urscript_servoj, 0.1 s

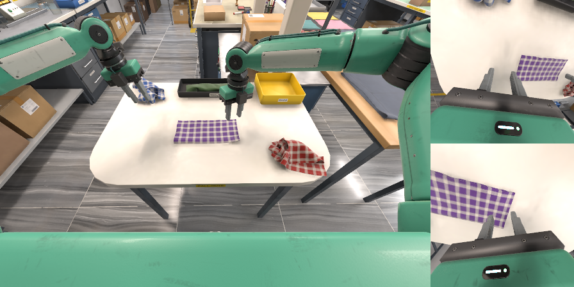R joints 106 23 -110 92 108 -78 38, 594 -71 71, -7 1 -100, 44 -90 -4, 39. L joints 98 53 -90 96 104 -87 44, 614 272 136, 1 -22 -98, 0 -98 22, 38. Torso joints 525. Base. Head 0 52. Camera 131 1 489, 61 0 -79, 0 -100 0
servoj([1.8494, 0.4096, -1.9141, 1.6111, 1.8916, -1.3582, 0.6572]) # right
rq_move(165) # right
servoj([1.7109, 0.9175, -1.5687, 1.6723, 1.8164, -1.5107, 0.7622]) # left
rq_move(167) # left
set_torso([0.525])
set_base([0.000, 0.000, 0.0000])
set_head([-0.0005, 0.9081])

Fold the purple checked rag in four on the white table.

servoj([1.8706, 0.4101, -1.9478, 1.6609, 1.8753, -1.3088, 0.8532]) # right
servoj([1.7261, 0.9092, -1.5770, 1.6697, 1.8019, -1.5367, 0.7693]) # left
